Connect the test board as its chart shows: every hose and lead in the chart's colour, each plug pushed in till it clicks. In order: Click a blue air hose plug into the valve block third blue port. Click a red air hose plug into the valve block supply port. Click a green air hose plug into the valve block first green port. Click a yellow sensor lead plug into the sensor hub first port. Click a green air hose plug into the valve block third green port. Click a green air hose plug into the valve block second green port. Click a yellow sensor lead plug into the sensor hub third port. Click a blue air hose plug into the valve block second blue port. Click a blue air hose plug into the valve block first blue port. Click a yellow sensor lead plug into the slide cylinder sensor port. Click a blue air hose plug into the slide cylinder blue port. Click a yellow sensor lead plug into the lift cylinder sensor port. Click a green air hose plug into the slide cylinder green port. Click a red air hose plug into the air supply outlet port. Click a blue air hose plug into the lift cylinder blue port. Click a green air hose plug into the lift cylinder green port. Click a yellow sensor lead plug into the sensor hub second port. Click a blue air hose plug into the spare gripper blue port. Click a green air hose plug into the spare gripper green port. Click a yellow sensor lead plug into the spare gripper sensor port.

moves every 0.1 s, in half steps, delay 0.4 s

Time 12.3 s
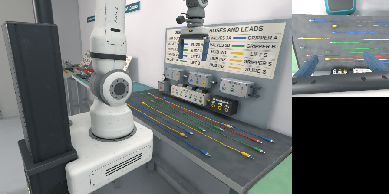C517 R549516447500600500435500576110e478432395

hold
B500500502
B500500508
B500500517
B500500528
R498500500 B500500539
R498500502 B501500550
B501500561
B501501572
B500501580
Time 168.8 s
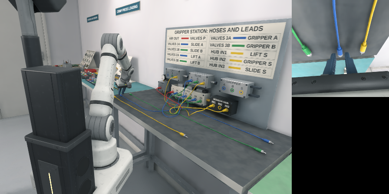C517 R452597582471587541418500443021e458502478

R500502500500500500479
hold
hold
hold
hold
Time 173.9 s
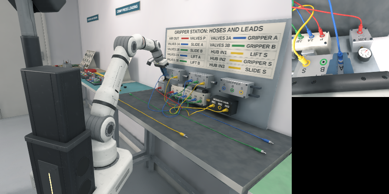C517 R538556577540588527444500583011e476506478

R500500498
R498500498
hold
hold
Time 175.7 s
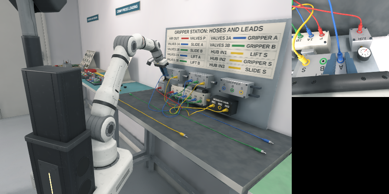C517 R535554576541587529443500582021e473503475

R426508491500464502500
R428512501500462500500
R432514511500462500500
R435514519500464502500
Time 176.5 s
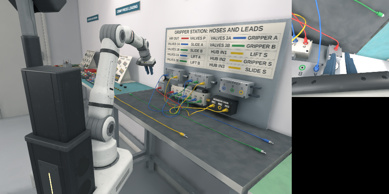C517 R505554572522586545410500544021e463493459

R450520536500464502500
R449524534500462502500
R449526534500462500500
R451532532500464500500
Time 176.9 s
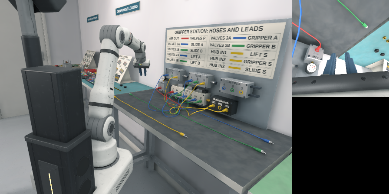C517 R493558579509586549402500518021e462494463

R453538528500464500500
R455546524500462502500
R461554518502462502500
R467564513502464500500
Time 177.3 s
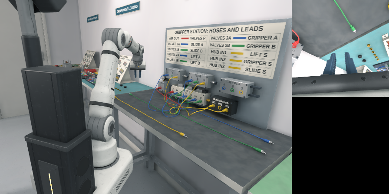C517 R483563586495587550400500491021e463498469

R472572507500464500500
R478576505500464500500
R488572503500470500500
R492560500500478500500
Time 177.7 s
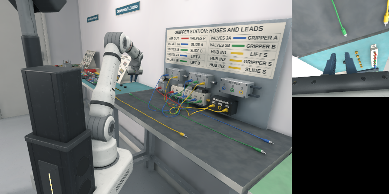C517 R474575590482586547407500464021e464502476

R496534498
R498510500500496502500
hold
R500500500500500500500
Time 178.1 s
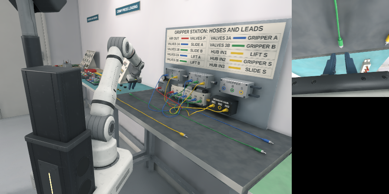C517 R471590591472587542417500445021e466507483

hold
R500502498
R500516498
R500532498500500498500
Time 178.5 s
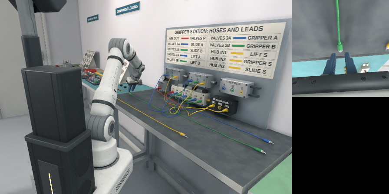C517 R471591591471586541418499443021e466507484

R500536498
R500528498
R502514498
hold
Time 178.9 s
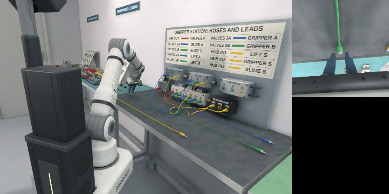C517 R471595591472587541418500443021e466508485

R500502500
R500502500500500500479
hold
hold
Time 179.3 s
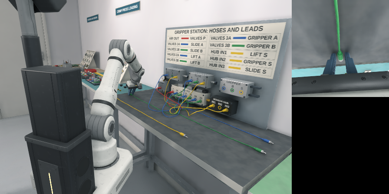C517 R471598591472587541418500443021e467509486

hold
hold
hold
hold
hold
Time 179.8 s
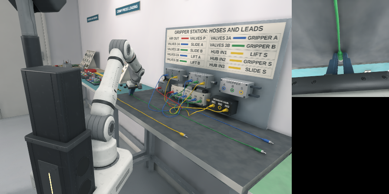C517 R471598591472587541418500443011e467509486

R502478500500504500500
R504452500500510500500
R510424496500520500500
R516412493500530500500
R524410491500536500500
R528416489500538498500
R533428485500540498500
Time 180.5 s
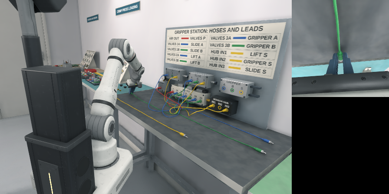C517 R471592590474587543415500448011e466505482

R537436478500540500500
R543446470500538500500
R549454466500538500500
R550464462500538500500
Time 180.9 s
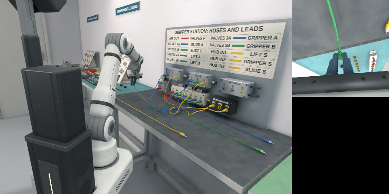C517 R477574588486587548404501472011e463499473

R552470458500538500500
R554478456500538500500
R554482456500538500500
R554484456498538500500
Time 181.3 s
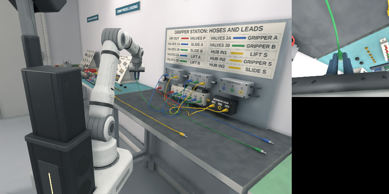C517 R486563582500586550400500500011e462495464

R556484454498540498500
R560484455500540498500
R562486457500538500500
R566488461500538500500
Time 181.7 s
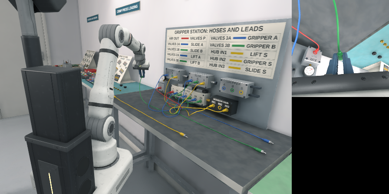C517 R497559572513586549404500527011e462492457

R571486467500538500500
R579488479498538500500
R586492490498538500500
R588502504500538498500
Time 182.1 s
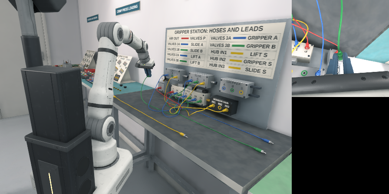C517 R510556563527586543415500553011e462491453

R585508514500534498500
R569512523500520500500
R549514524500508500500
R525508513
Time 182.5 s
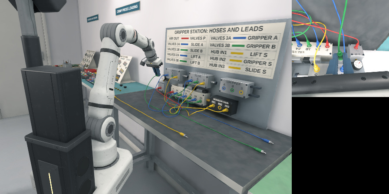C517 R527554559537587533433500575011e467494459

R508502504
hold
hold
R508500506
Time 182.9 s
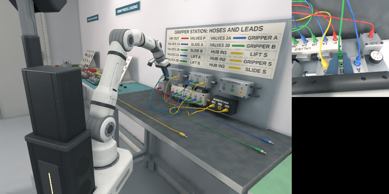C517 R540556564541587528444500583011e473498467

R517498511
R517500511
R510498508
R506498506
